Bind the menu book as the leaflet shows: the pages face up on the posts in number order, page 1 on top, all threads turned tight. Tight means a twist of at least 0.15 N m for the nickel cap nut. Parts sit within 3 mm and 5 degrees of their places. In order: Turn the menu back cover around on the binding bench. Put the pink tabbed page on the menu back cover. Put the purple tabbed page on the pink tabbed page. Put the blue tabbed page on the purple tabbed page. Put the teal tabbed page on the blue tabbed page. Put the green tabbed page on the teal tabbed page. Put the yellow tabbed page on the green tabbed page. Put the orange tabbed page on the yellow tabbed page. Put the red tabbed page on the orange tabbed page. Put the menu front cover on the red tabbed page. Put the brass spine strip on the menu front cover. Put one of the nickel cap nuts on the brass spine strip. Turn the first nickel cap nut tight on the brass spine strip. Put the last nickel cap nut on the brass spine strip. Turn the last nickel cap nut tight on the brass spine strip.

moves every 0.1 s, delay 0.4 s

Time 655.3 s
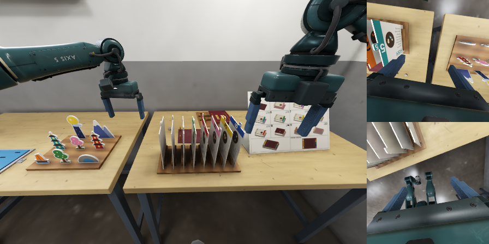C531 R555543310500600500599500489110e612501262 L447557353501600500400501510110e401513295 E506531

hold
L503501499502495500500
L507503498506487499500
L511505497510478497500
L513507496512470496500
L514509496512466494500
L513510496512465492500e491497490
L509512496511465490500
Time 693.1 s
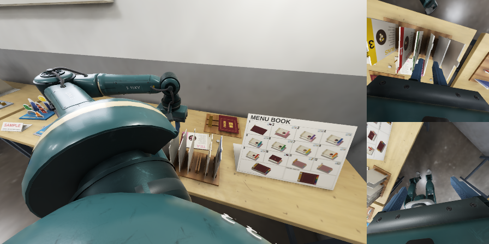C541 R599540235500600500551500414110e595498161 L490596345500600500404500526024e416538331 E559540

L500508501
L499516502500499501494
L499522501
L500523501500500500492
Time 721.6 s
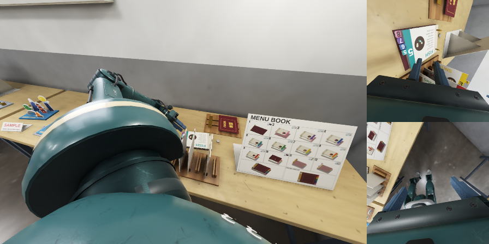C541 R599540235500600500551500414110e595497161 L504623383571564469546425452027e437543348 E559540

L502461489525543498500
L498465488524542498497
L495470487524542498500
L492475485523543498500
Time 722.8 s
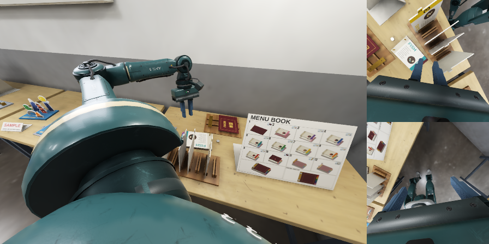C541 R599540235500600500551500414110e595497161 L505587363509598480408500460024e432537345 E559540

L494510480504516500500
hold
hold
hold
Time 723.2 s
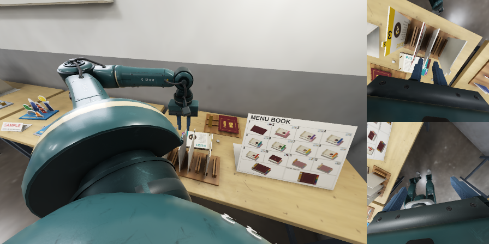C541 R599540235500600500551500414110e595497161 L500594345500600499402500522024e425534340 E559540

hold
hold
L501508500500500501500
L501517501500499501494
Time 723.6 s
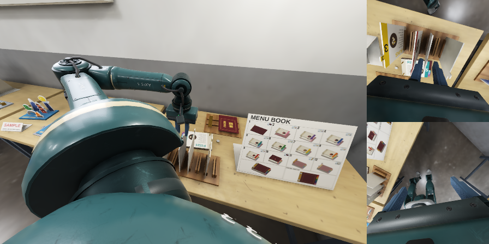C541 R599540235500600500551500414110e595497161 L499595343501600500404501526024e425533339 E559540

L501523501
L500524500500500500491
L500523500
L500518500
L500510500
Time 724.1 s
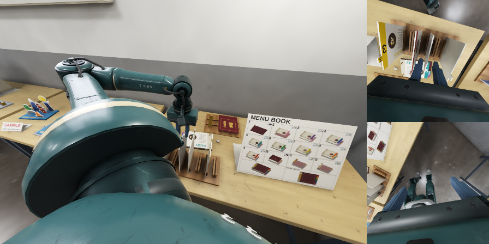C541 R599540235500600500551500414110e595497161 L500600343500600500403500526019e426534340 E559540

hold
hold
L500500500500500500485
hold
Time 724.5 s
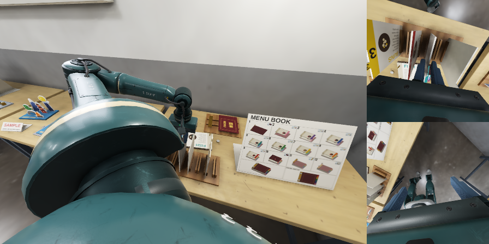C541 R599540235500600500551500414110e595497161 L500609343500600500403500526015e428534342 E559540

hold
hold
hold
hold
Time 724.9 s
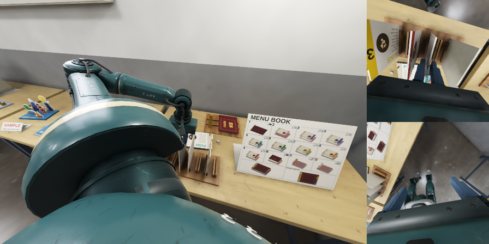C541 R599540235500600500551500414110e595497161 L500609343500600500403500526005e428534342 E559540

L500491500
L500481501
L502474507
L504474515
L508479530
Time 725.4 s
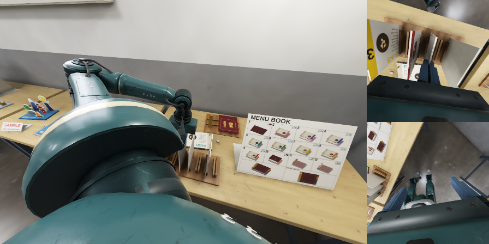C541 R599540235500600500551500414110e595497161 L500609343499600500403500526002e428534341 E559540

L512486543
L514491550
L514494552501499500500
L514495550501496499500
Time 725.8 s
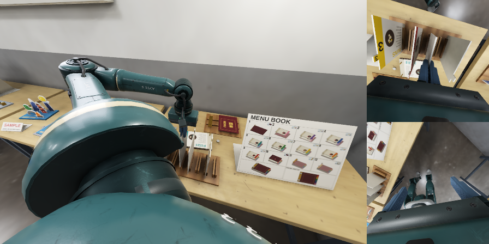C541 R599540235500600500551500414110e595497161 L501598348500600500403500526002e428534342 E559540

L513495547500491496500
L510496538497480491500
L507498529495470487500
L505500520491465485500
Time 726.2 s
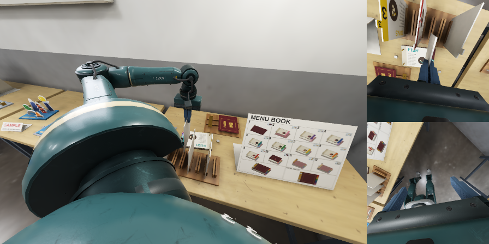C541 R599540235500600500551500414110e595497161 L506594369500600499403500525002e437539348 E559540

L504501514486464483500
L504503510481464484500
L503505507476465485500
L503507503471466487500
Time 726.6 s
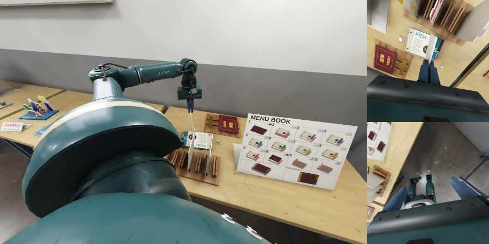C541 R599540235500600500551500414110e595497161 L510593384515599496401515492002e437540348 E559540

L502508500468466490500
L502510497464467493500
L502511495462469494500
L501512494463472495500
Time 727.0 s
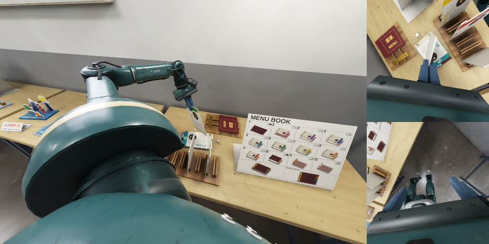C541 R599540235500600500551501414110e595497161 L512595388543588482425524438002e435538347 E559540

L499514494463473497500
L499518495462473498500
L498521496460473498500
L496525497460473497500
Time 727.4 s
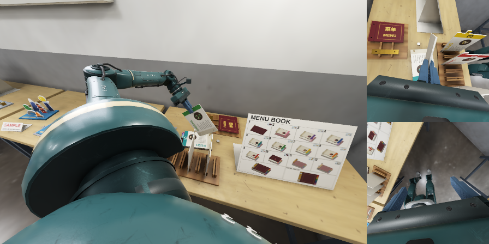C541 R599540235500600500551501414110e595497161 L513599386565568466465487407002e436540347 E559540

L495529499459473497500
L493533501459474497500
L492536502461475498500e514524505
L492537501467479499500e515525504
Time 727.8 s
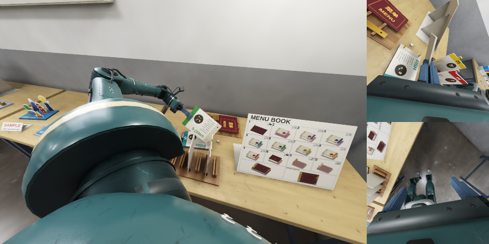C541 R599540235500600500551501414110e595497161 L512607384582544463499436423002e439544349 E559540

L494534502474484499500e516525502
L495527500483490499500
L498517500492495499500
L499508500
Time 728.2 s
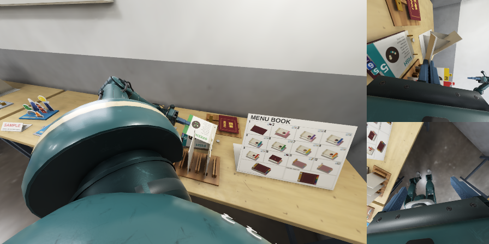C541 R599540235500600500551500414110e595497160 L509622385595523478517405474002e444554351 E559540

hold
hold
L501500500500500500500
hold
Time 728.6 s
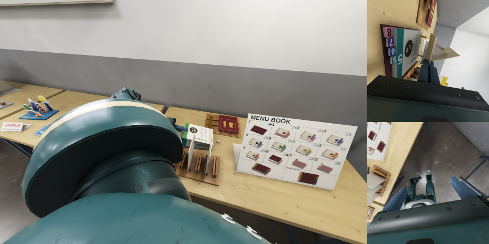C541 R599540235500600500551500414110e595497161 L507632385597517486517402497002e448561351 E559540

L501501500
L500502500
L500504499
L500504499
L500504500
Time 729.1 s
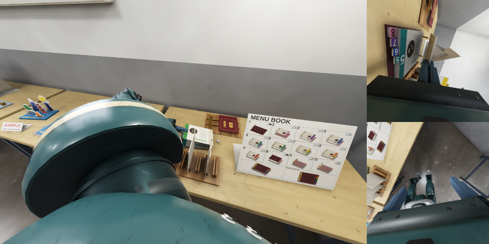C541 R599540235500600500551500414110e595497161 L507632385597518486517402497002e448561351 E559540

L500505500
L500506500
L500507500
L500507500
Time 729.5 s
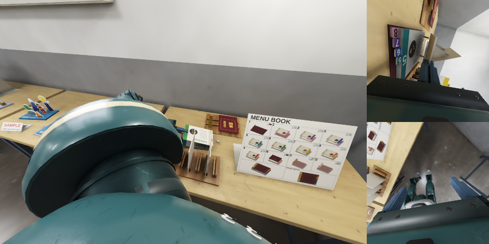C541 R599540235500600500551500414110e595497161 L507634385597517486517402497002e449563351 E559540

L500506500499500501500
hold
L500503500500500502500
hold
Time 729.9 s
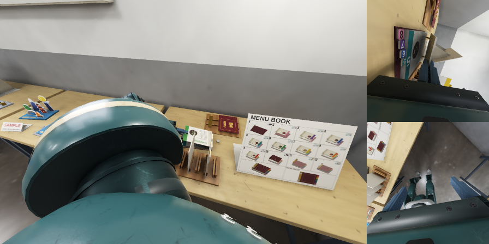C541 R599540235500600500551500414110e595497161 L507637385598517486516401497002e451566350 E559540

hold
L501502500500500502510
L500502500500500503513
L499503500500500507500
L498501501501500510509
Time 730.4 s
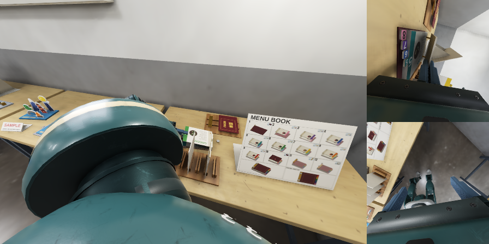C541 R599540235500600500551500414110e595497161 L507637385598516486516401497002e451567350 E559540

L496503501502500514500
L495505501503500518505
L494506501503500519500
L494506501503500519504
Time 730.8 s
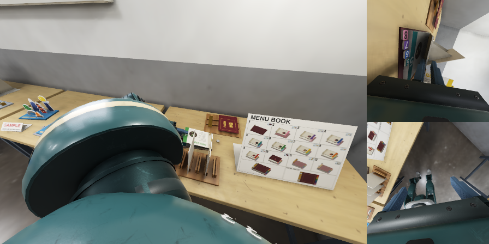C541 R599540235500600500551500414110e595497161 L507638385596524486524403497021e449563351 E559540

L491505501502500516500
L487503502502500513500
L482499503501501508500
L481493503501502503500
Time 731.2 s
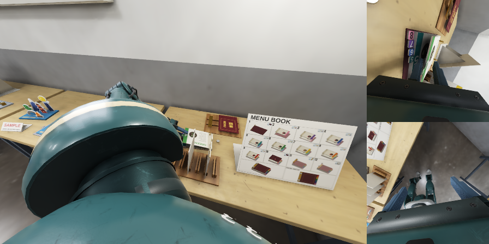C541 R599540235500600500551500414110e595497161 L504641385586549488549413493030e444553351 E559540

L486484503503506500500
L495475501508513498497
L506467498513524496497
L515462495518533495500
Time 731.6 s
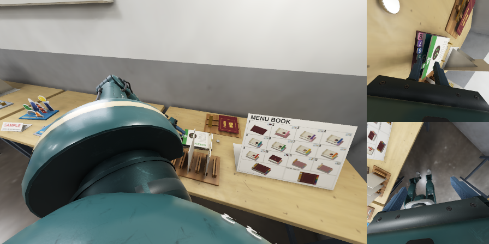C541 R599540235500600500551500414110e595497161 L498640386579560488559420491030e440548349 E559540

L520458490520540493500
L521454486520543491500
L522451483520544490500
L523449481520544489500
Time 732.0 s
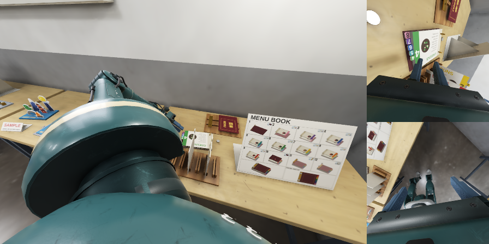C541 R599540235500600500551500414110e595497161 L499627385576560474547422459027e437544348 E559540

L523450479521544489497
L522452476522545489500
L522458473523545489500
L521465470525545490500
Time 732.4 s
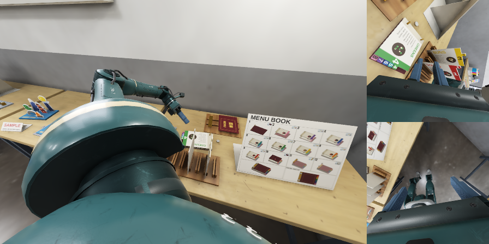C541 R599540235500600500551500414110e595497161 L507609380561562451504435424027e438543349 E559540

L520476467527545492500
L519486465528544493500
L516497464527542495500
L514507462527540497500e513498506
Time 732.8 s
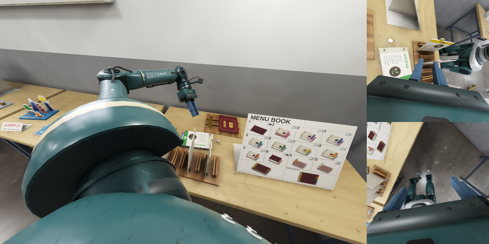C541 R599540235500600500551500414110e595497161 L518588367531575442437471428024e444543352 E559540

L513516461527538498500e515500506
L512521460526537498500e519502506
L510521464522532498500
L508518471516525498500
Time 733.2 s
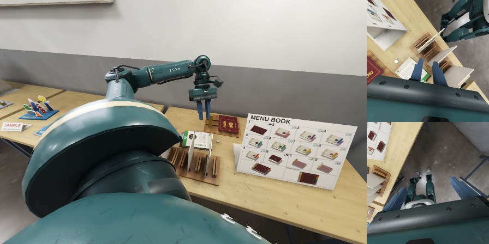C541 R599540235500600500551500414110e595497161 L525587352506594466403498475024e450543354 E559540

L504512483509513499500
L501504494503504500500
L500500499
hold
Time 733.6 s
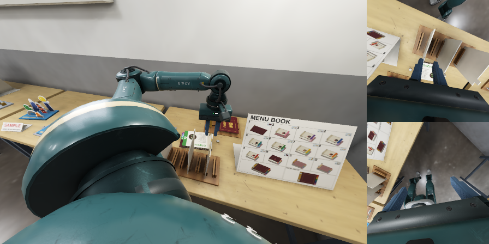C541 R599540235500600500551500414110e595497161 L530595337500600497402501522024e457545356 E559540

hold
L500508499
L500517498500500500495
L500522498
L500523499500501500492
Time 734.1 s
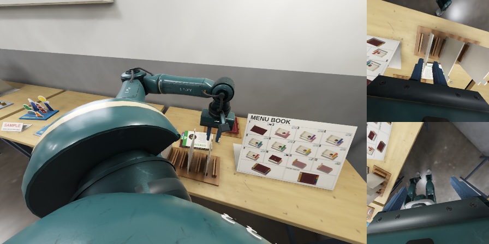C541 R599540235500600500551500414110e595497161 L530596335500600500403500526024e459545356 E559540

L500522500
L500518500
L500510500
hold
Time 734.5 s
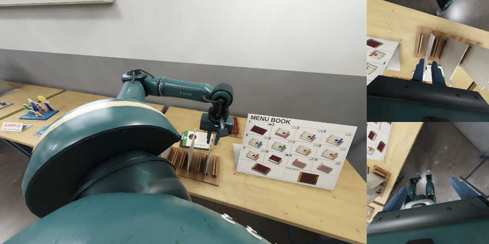C541 R599540235500600500551500414110e595497161 L530603335500600500403500526015e459547356 E559540

hold
L500500500500500500485
hold
hold
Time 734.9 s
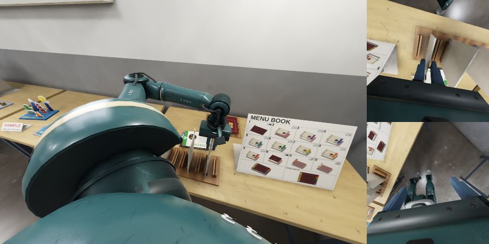C541 R599540235500600500551500414110e595497161 L530609335500600500404500526015e459549356 E559540

hold
hold
hold
L500490500
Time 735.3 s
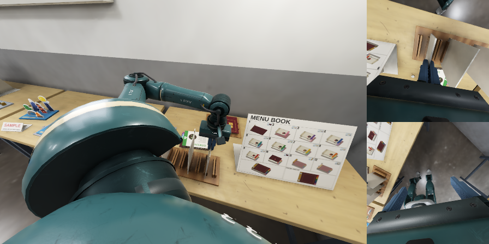C541 R599540235500600500551500414110e595497161 L530609335500600500404500526002e459549356 E559540

L500479500499499500500
L500469502498497500500
L500465505496494499500
L499469513488484497500
L498476521480473495500
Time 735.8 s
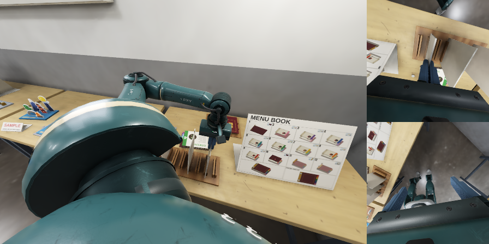C541 R599540235500600500551500414110e595497161 L530605335500600500403500526002e459548356 E559540

L498484528473466494500
L498489531470463494500
L497492534468463494500
L496494536467463495500
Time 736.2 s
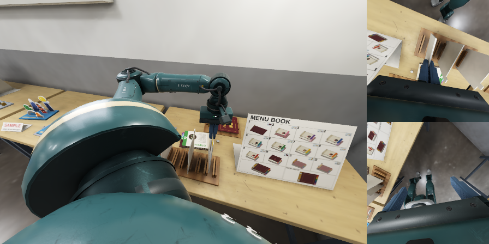C541 R599540235500600500551501414110e595497161 L530592340506598484400506503002e452544355 E559540

L493498539467464498500
L491502540468465501500
L489510539467466505500
L486517537466466507500
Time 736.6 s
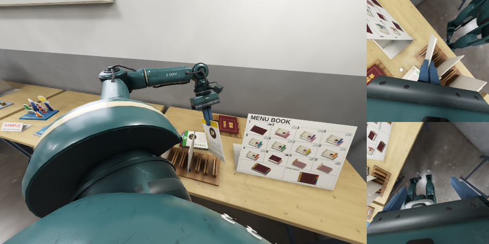C541 R599540235500600500551501414110e595497161 L528588354533581451415502447002e442542351 E559540

L484526532465466508500
L483533527464466507500
L483538521462466506500
L482542517461465504500
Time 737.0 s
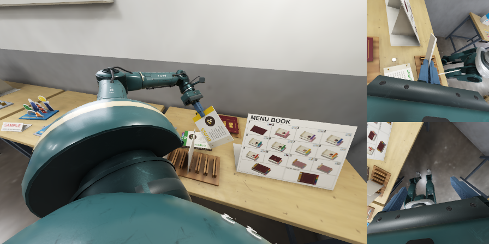C541 R599540235500600500551501414110e595497161 L523592371558555440452464420002e442544351 E559540

L482545513461465504500
L482546511462466504500e505518501
L483546509466470504500e508520501
L486543507471476503500e509522499
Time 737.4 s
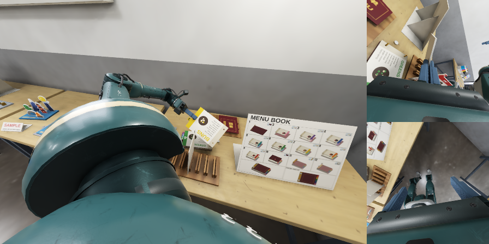C541 R599540235500600500551501414110e595497160 L516607380583530452495421440002e443549351 E559540

L490533503481485503500e507519499
L496521501491493501500e506513498
L499509500
L501503499499499500500
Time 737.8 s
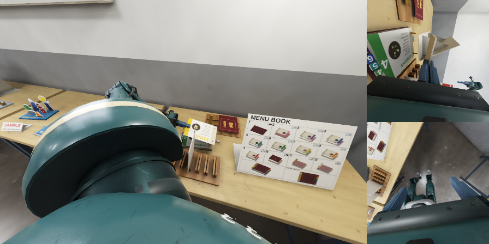C541 R599540235500600500551501414110e595497161 L508627384596518481516402489002e446557351 E559540

hold
hold
hold
hold
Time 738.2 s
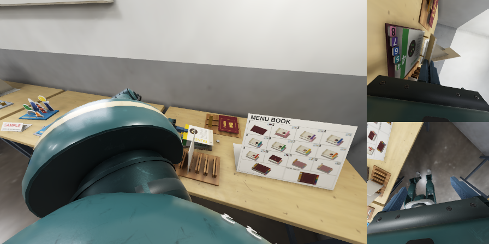C541 R599540235500600500551500414110e595497161 L507633385597518486518402498002e448561351 E559540

L500501501501501500500
L499502501
L499503501501501499500
L499504501
L500505501
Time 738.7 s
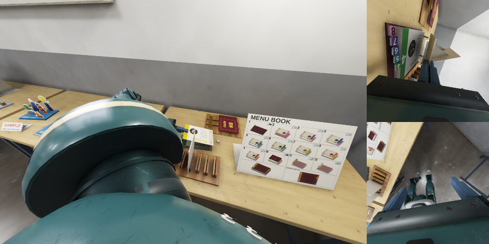C541 R599540235500600500551500414110e595497161 L507633385597518486518402498002e448561351 E559540

L500505500
L501505499
L500506500
L500507500
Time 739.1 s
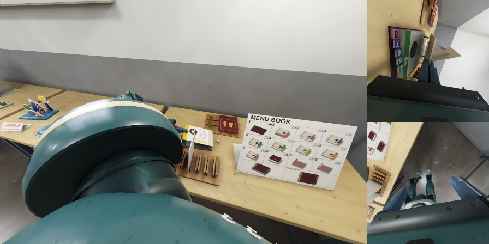C541 R599540235500600500551500414110e595497161 L506634385597518485517402497002e449564350 E559540

L500506500
L500503500
L500501500
hold
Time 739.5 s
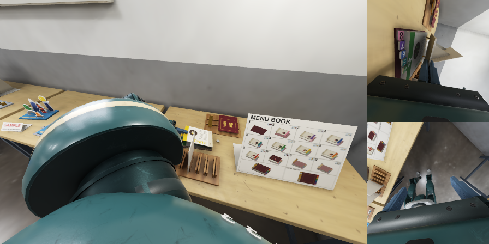C541 R599540235500600500551500414110e595497161 L507637385597517485517402497002e451567350 E559540

hold
L500500500500500500510
L500500500500500501513
L499500500501500505500
L497501501501500509507
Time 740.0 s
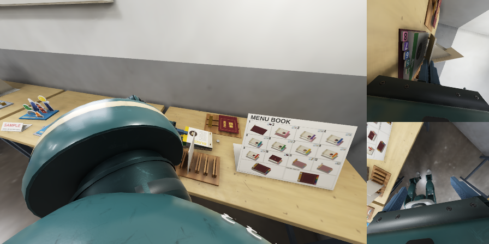C541 R599540235500600500551500414110e595497161 L507638385597518485517402497002e451567350 E559540

L496502501502500513500
L495503501503500517505
L494503501503500519500
L493503501503500519503
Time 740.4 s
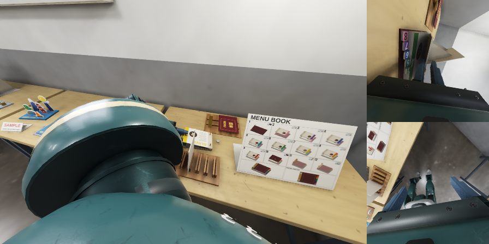C541 R599540235500600500551500414110e595497161 L506638385596522485522403496019e450564350 E559540

L490503502502500515500
L485502502502500511500
L481498502501501506500
L481490502501502502500
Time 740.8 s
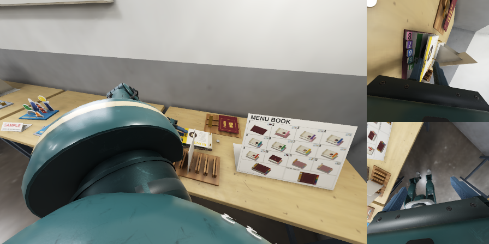C541 R599540235500600500551500414110e595497161 L504639386588546487545411493030e444552351 E559540

L488477500504508498500
L498464496508517495500
L507455490513528492500
L511450484517537489497
